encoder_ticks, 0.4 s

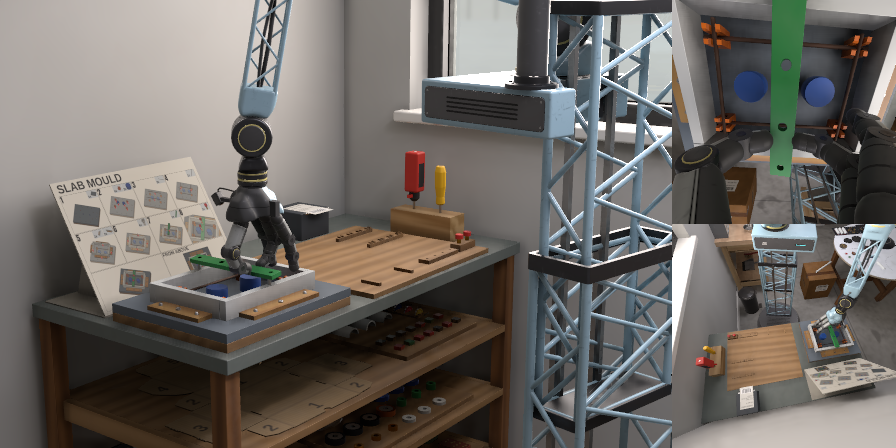R joints -43 59 1 111 -11 10 132, 480 399 964, 2 -1 -100, 23 -97 1, 22, tips 0 -25 158, 30 91 178, 0 20 161, -30 91 178. Torso joints 825. Base. Camera -1215 1608 1543, 75 -63 -23, -64 -76 -1
1556,2718,2059,3306,1918,2164,3548,22,0,-25,158,30,91,178,0,20,161,-30,91,178,825,0,0,2048

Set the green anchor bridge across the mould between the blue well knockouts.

1558,2723,2058,3299,1924,2166,3551,7,0,-15,152,30,94,176,0,7,155,-30,94,176,825,0,0,2048
